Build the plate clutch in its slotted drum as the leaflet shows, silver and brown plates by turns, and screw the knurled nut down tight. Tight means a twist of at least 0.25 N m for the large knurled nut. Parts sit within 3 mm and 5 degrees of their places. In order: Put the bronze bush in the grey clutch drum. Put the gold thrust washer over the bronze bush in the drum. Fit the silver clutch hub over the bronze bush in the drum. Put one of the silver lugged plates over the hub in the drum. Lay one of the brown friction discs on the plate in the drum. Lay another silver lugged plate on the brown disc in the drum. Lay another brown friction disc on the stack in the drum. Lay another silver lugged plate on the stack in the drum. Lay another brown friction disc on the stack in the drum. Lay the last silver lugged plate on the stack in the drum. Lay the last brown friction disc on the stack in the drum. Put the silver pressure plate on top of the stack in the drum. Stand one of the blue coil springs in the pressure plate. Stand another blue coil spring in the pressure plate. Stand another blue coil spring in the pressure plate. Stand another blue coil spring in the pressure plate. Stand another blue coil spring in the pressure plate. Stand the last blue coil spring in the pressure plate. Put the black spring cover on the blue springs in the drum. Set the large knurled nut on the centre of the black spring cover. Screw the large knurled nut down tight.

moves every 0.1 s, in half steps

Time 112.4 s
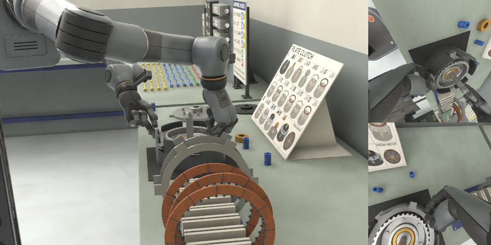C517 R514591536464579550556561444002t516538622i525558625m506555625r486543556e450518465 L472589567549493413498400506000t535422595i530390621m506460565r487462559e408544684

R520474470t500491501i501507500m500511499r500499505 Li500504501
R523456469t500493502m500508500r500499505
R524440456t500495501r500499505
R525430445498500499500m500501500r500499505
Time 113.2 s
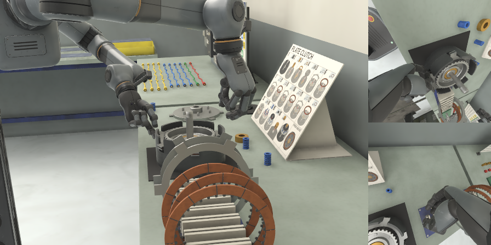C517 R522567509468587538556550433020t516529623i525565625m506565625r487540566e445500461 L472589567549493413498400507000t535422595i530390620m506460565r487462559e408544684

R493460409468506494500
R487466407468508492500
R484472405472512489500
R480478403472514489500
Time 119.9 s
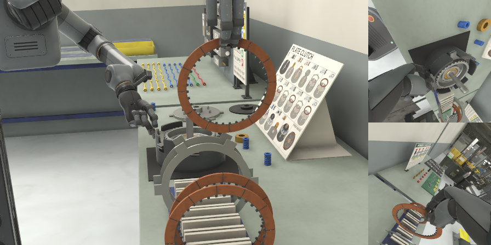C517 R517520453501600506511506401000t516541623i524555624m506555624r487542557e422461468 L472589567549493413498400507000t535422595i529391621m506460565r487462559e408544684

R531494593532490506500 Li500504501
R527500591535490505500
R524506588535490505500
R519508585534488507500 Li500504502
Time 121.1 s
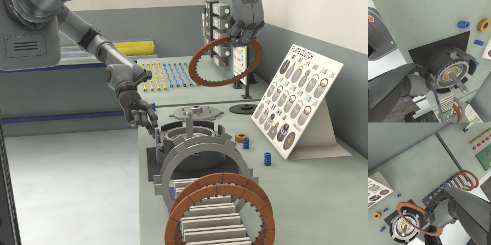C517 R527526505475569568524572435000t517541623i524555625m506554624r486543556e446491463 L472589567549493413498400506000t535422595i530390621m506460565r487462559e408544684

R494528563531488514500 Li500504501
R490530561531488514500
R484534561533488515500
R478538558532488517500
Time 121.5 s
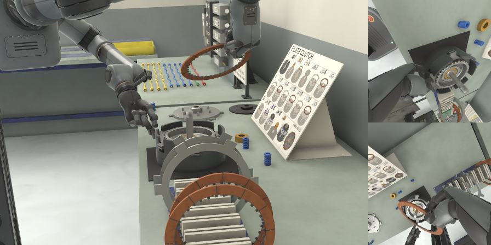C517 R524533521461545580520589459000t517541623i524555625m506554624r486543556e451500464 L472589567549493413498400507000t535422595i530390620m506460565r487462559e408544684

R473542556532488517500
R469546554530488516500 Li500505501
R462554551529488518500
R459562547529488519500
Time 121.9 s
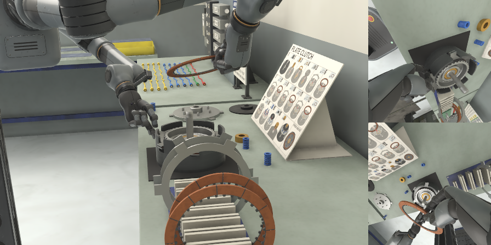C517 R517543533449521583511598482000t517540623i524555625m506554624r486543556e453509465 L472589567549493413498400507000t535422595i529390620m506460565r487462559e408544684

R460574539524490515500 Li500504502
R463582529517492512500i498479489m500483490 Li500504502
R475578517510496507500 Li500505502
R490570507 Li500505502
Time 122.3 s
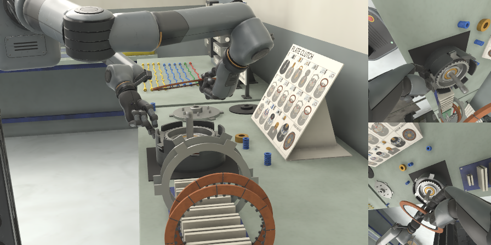C517 R510559540443505582503600496000t517540623i524555624m506554623r486543556e453520467 L472589567549493413498400507000t535422595i530390621m506460565r487462559e408544684

R497560501 Li500505502
R498550499500500500500
R498530499
hold
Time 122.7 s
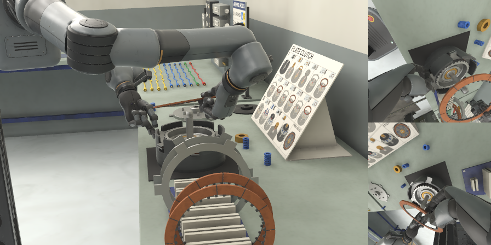C517 R510570540442505582503600496000t517540623i524554624m506554623r486543556e453524469 L472589567549493413498400507000t535422595i529390621m506460565r487462559e408544684

hold
Li500504501
hold
Li500504501
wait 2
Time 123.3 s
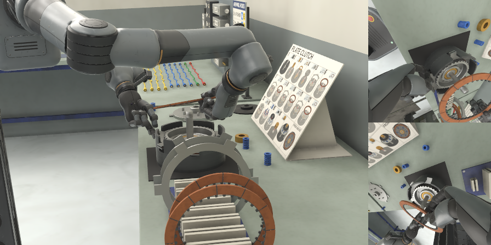C517 R510570540443505582503600496000t517540623i524554624m506554623r486543556e453524468 L472589567549493413498400507000t535422595i530390620m506460565r487462559e408544684

R497520501502506496500
R494540499501512492500t508539477m500484491 Li500504502
R492546499500512491500 Li500504502
R495540498500512491500e483500488 Li500504502
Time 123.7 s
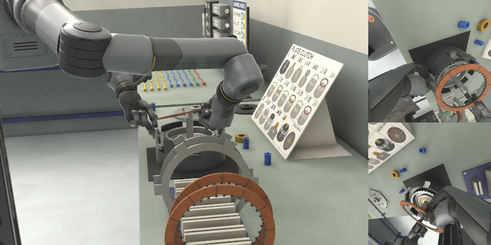C517 R509579540449509586508600495000t517540623i524554624m506554623r486543556e449526467 L472589567549493413498400506000t535422595i530389621m506460565r487462559e408544684

R496532500
R497524501
R500520500498500499500 Li500504501
R500514500494500495500 Li500504501
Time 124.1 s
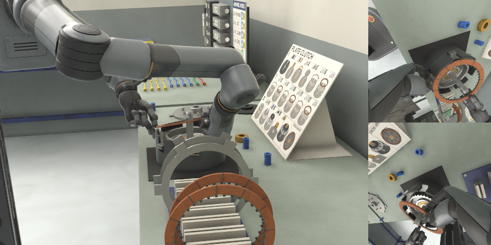C517 R510584540451511587511599494000t517540623i524555624m506554623r486543556e448527466 L472589567549493413498400506000t535422595i530389621m506460565r487462559e408544684

R498510499484500491500 Li500504501
R498510499475500487500 Li500505502
R501510498469500482500 Li500505502
R503510493468500479500 Li500505502
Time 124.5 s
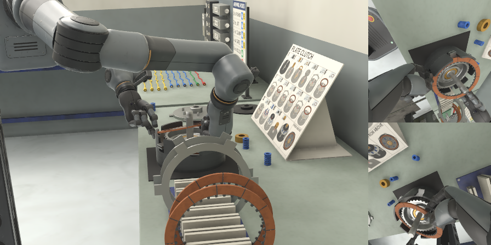C517 R510587539453533582522594475000t517541623i524555624m506554624r486543556e448523465 L472589567549493413498400507000t535422595i530389620m506460565r487462559e408545684

R503508493468500479500
R502504495468500479500 Li500506502
R502502496467502481500t507538478i498477488
R502502496467502481500
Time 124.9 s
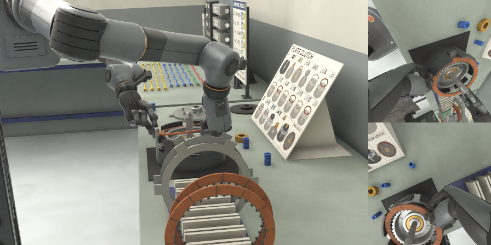C517 R510589539460557571535582454000t517542623i524556625m506555625r486543556e448518464 L472589567549493413498400507000t535422595i530390621m506460565r487462559e408544684

R502504496468500479500 Li500505501
R501504498468500479500t507536479m500481489 Li500505501
R502504496472502483500
R502504496477502487500
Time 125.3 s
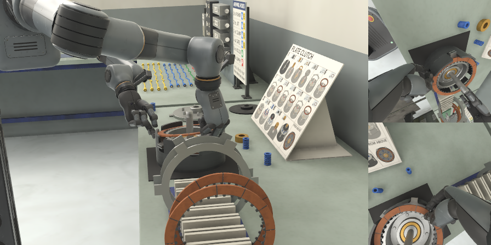C517 R510591539469575558544565439000t518543622i524558625m506556626r486543556e449516464 L472589567549493413497400507000t535422595i529390620m506460565r487462559e408544684

Li500505502
R503502493495500498500t506534480i498473486m500479487
Li500505502
Li500505502
R503502493496502498500t504527487i498479491m500484491
R504502491t501509496i499493497m500494497
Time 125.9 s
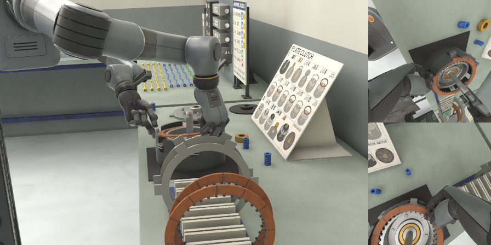C517 R510591539470578555546562437000t518543622i525559625m506556626r486543556e450517464 L472589567549493413497400507000t535422595i529390621m506460565r487462559e408545684

R508502488t500499500i500501500m500501500
R509502484t500499500
R508500482t500500499i500502500m500502500 Li500504501
R512496474t500500499i500503500m500503500
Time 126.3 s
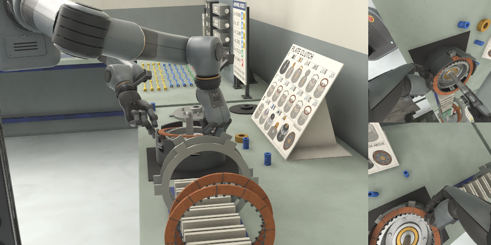C517 R511591536471579554546561435001t517541623i525559625m506557626r486543556e449516464 L472589567549493413498400507000t535422595i529390621m506460565r487462559e408545684

R516488470t500494500i501507500m500506500r500499502
R518472469t500490501i501507500m500508499r500499505 Li500505502
R517456466498502499500t500491501i500503499m500505499r500499505
R516440455492508499500t499494501r500499505 Li500506502
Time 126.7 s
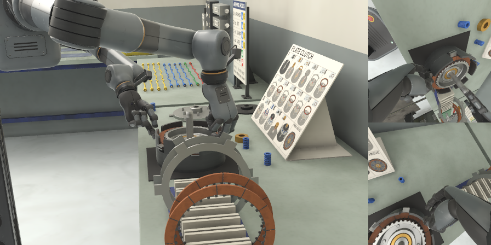C517 R515585529472579554545561435017t517532623i525566625m506565625r487542561e448511462 L472589567549493413498400507000t535422595i530388620m506460565r487462559e408544684

R511432441486516498500r500499505
R502430428482522496500t500498500i500499500r500499504 Li500507503
R491436422478524495500t500499500r500499503
R487442417476524496500
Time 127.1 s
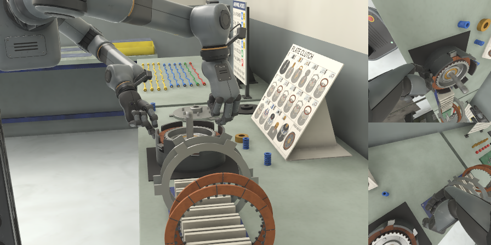C517 R517573516480585548538552423020t517529623i525565625m506565625r487540566e442495460 L472589567549493413498400507000t535422595i530389620m506460565r487462559e408544684

R485448416474524495500
R484456418471522496500 Li500506502
R481464417470520498500 Li500506502
R477472415471518496500 Li500506502
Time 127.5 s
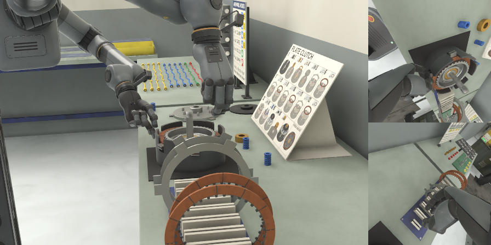C517 R513561495492595530523531408020t517529623i525565625m506565625r487540567e435478462 L472589567549493413498400507000t535422595i530389621m506460565r487462559e408544684

R471478414469518495500 Li500506502
R467486413468516494500 Li500506502
R467496413469514495500e479460517 Li500506502
R472510430475510497500
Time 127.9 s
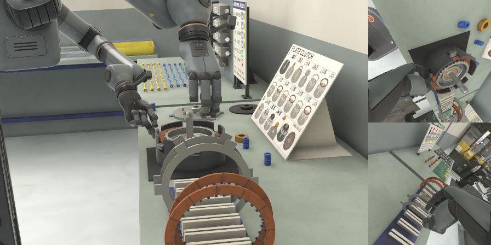C517 R507559476498600508512509401020t517529623i525565625m506565625r487540567e429465467 L472589567549493413498400507000t535422595i530390621m506460565r487462559e408544684

R481520454484506497500
R489518475490504498500
Li500506501
hold
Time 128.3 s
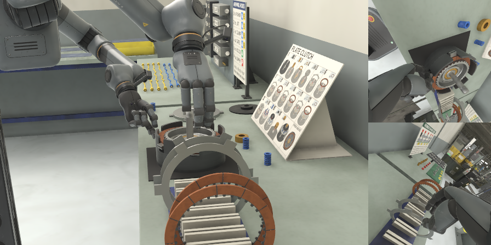C517 R504562469500600500509500400020t517529623i525565625m506565625r487540567e429465467 L472589567549493413498400506000t535422595i530390621m506460565r487462559e408544684

hold
Li500507502
hold
Li500508502
hold
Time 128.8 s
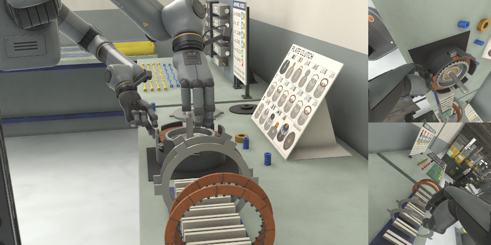C517 R504562469500600500509500400020t517529623i525565625m506565625r487540567e429465467 L472589567549493413498400507000t535422595i529392620m506460565r487462559e408544684

Li500508503
hold
R500502500
R500518500 L495500502i500505502
R501532498 L492502503i500504502
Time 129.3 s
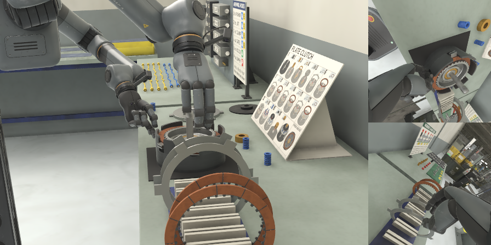C517 R504563469500600500509500400020t517529623i525565625m506565625r487540567e430466466 L472589567549493413498400507000t535422595i529392621m506460565r487462559e408544684

R502534496 L489504504i500503501
R499528497 L490506502i500504501
R497524501 L494508504
R499520502 L496512505i500503501
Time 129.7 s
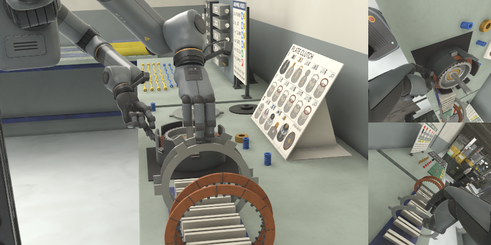C517 R505569468500600500509500400020t517529623i525565625m506565625r487540567e432471464 L470590568549493413498400507000t535422595i529392621m506460565r487462559e406545684

R500512500 L494516504i500502501
L492516503i500498500
R500500500 L495510502i500497499
Li500497499
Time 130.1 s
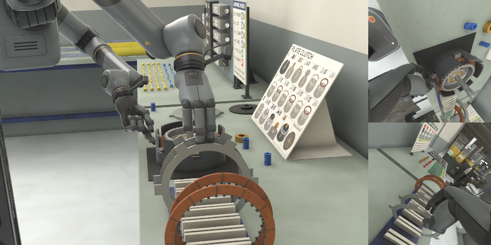C517 R505572468500600500509500400020t517529623i525565625m506565625r487540567e433473464 L469593568549493413497400507000t535422595i529393622m506460565r487462559e405545684

Li500498499
hold
L500500500
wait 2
Rt500505500i500495500m500494499
hold
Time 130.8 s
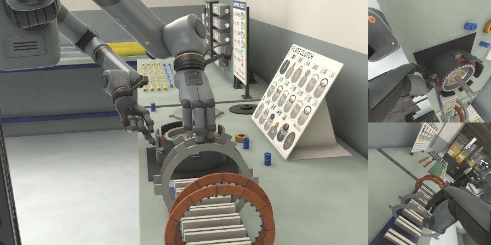C517 R505571468500600500509500400017t517530623i525564625m506564625r487540567e433473464 L469593568549493413497400507000t535422595i530390621m506460565r487462559e405545684

Ri500495500m500494500
Rt500504500i500495500m500495500
Rt500504500i500495500m500495500
Rt500504500i500495500m500495500
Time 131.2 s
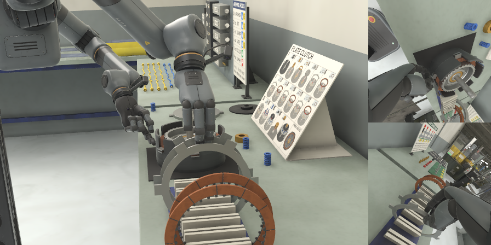C517 R505571468500600500509500400005t517535624i524557625m506556625r487540567e433473464 L469593568549493413497400507000t535422595i530390621m506460565r487462559e405545684

Rt500504500i499495500m500495500
Ri500496500m500499500
Rt502514495i499493497m500494496r500500499
Rt504529486i499487493m500487492r500500497
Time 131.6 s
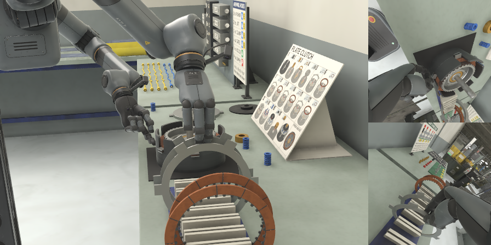C517 R505571468500600500509500400000t517538624i524553625m506554625r487540566e433472464 L469593568549493413497400507000t535422595i530390621m506460565r487462559e405545684

Rt506539477i498481489m500481488
Rt506536479r500500497
Rt506536479i498480490m500481488r500500497
Rr500500497
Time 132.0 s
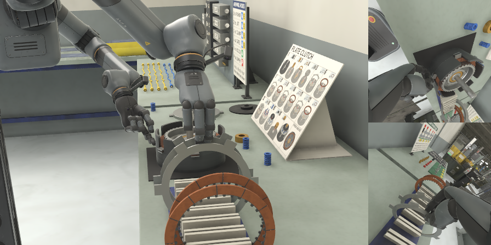C517 R505572468500600500509500400000t516540623i524553624m506553624r487540562e433473464 L469593568549493413498400507000t535422595i530390621m506460565r487462559e405545684

Rr500500497
hold
Rt507536479r500501497
R500486500 L489498504
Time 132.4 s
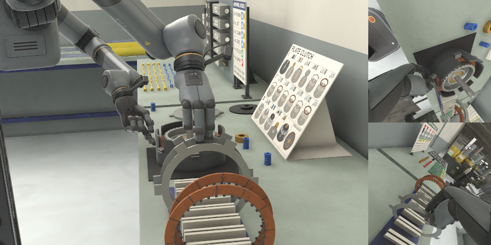C517 R505572468500600500509500400000t516540623i524553624m506553624r487540559e433473464 L469593568549493413498400506000t535422595i530390621m506460565r487462559e405545684

R500466500 L468494512501500498500
R501440503r500501499 L457484518503502497500
R502416505 L457470522511506496500
R518414519502500501500 L469462525519512493500
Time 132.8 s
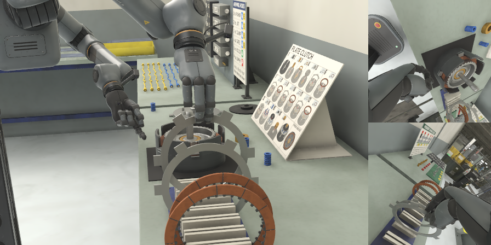C517 R505558469500600500509500400000t516540623i524553624m506553624r487542557e429465467 L460589572546497411495400501000t535422595i530390621m506460565r487462559e398544688

R548434544508498501500 L487460525526518492500
R571458563516496503500 L500464520530520492500e537438521
R576474569524496504500 L507466519530520492500
R571482576531494505500 L508466517530520492500
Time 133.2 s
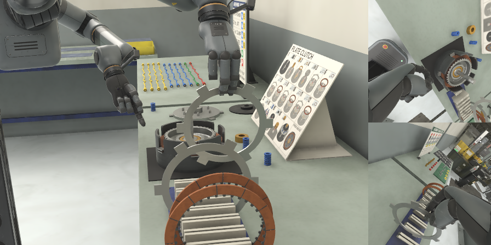C517 R520549483498599514511514402000t517540623i524554624m506553624r487542557e435477462 L459582577533515407487403480000t535422595i530390621m506460565r487462559e404532693

R562484581533492504500 L504466520530520492500
R554488584534492502500 L504468520530520492500
R546492582536492503500 L506470520530520492500
R540498577537490506500 L509472519530520492500
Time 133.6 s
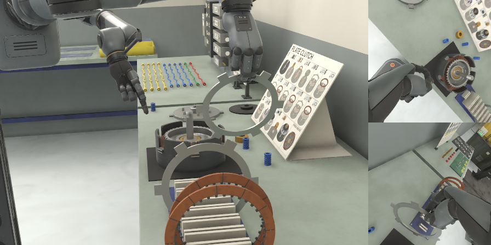C517 R530547500494593536516537408000t517540623i524554624m506553624r487542557e448499462 L460576581522532408478410463000t535422595i530390621m506460565r487462559e410521694

R536500571536490508500 L510472518530520492500
R529502568536490508500 L508474517530520492500
R521502564534488507500 L510474518530518492500
R515502564534488507500 L509474519530518492500
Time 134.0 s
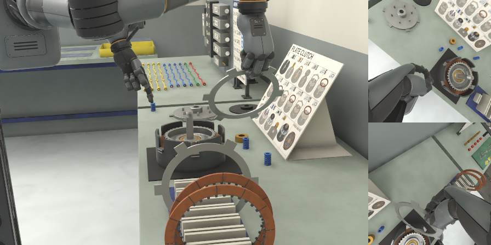C517 R537547517483578560520563425000t517540623i524554624m506553624r487542557e457508468 L462570586511554416465423446000t535422595i530390621m506460565r487462559e416512693

R511504564535488509500 L511476520529520493500
R505508562534486511500 L512478521529520493500
R497510560534486511500 L513480519530520492500
R484510554533488510500 L513482519530520492500
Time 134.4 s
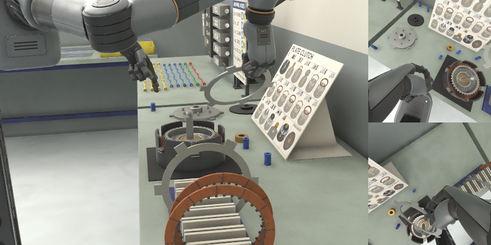C517 R537548530472561574521579443000t517540623i524554624m506553624r487542557e462515473 L464567590503569428454437438000t535422595i530390621m506460565r487462559e421504691

R468512547532488512500 L512482521530520492500
R455512537533486515500 L512482523530520492500
R446516526532484517500 L513484524530518492500
R442518516532484517500 L515488524531518494500
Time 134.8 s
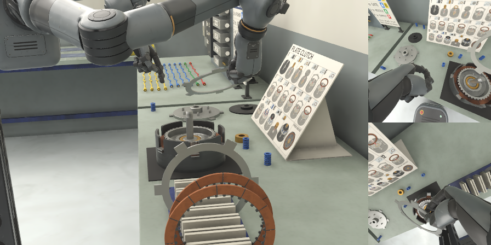C517 R528551539459539582517592465000t517540623i524554624m506552623r487542557e459521473 L467564596499583445441455433000t535422595i530390621m506460565r487462559e425498688

R439520510532486517500 L514490526531520494500
R435524504531486518500 L514492526529520493500
R432532500530484520500 L514494528530520492500
R445542500524486515500 L512498532532520492500
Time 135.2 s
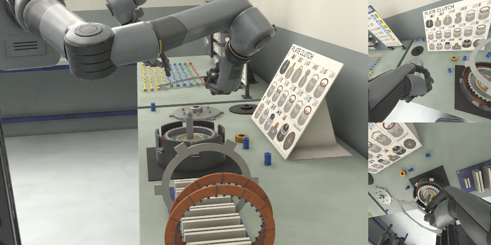C517 R512557540445511583506599491000t517540623i524554624m506552623r487542557e452527469 L470562603497595469427476435000t535422595i530390621m506460565r487462559e427492685

R472554498516492509500 L511502534531520494500
R492560499508496506500i498479489m500482490r500501499 L511506534529520493500
R498560499 L510514535529520493500
R497542501 L508520530527518493500
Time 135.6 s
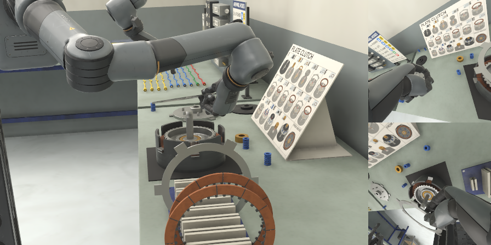C517 R510568540442505582503600496000t517540623i524553624m506552624r486543556e450533471 L473564611498599489419491443000t535422595i530390621m506460565r487462559e428489684

R497518501 L504524521522514495500
L500520511512508497500
L498510504505504498500
hold
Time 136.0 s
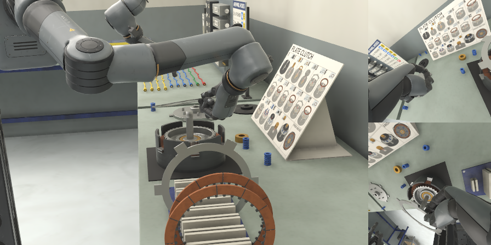C517 R510570540442505582503600496000t517539623i524553624m506552624r486543556e450534471 L473568614500600500414500448000t535422595i530390621m506460565r487462559e430489682

hold
hold
hold
R499520502502500496500
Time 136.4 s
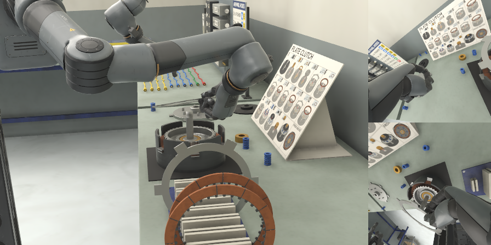C517 R510571540442506582504600496000t517539623i524553624m506552624r486543556e450534471 L473568614500600500414500448000t535422595i530390621m506460565r487462559e430489682

R501540503501500492500
R501548503500500489500
R501544503500500489500
R498536504
